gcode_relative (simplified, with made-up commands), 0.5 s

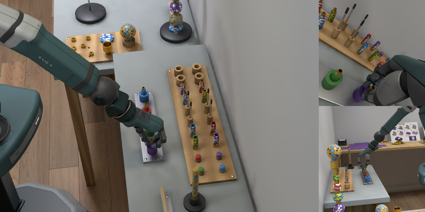R 530 76 43, 0 0 -100, 99 13 0, 4, tips 15 38 124, 24 58 125, 6 57 125. Base. Camera 835 -831 1210, -20 65 -73, 96 27 -2

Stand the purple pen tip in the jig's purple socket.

G91 G1 X0.0 Y0.0 Z0.0 A0.0 B0.0 C0.0 S13.9
M100 (thumb) 0.4 -14.5 3.8
M100 (index) 1.5 10.2 1.8
M100 (middle) -0.6 10.9 2.8
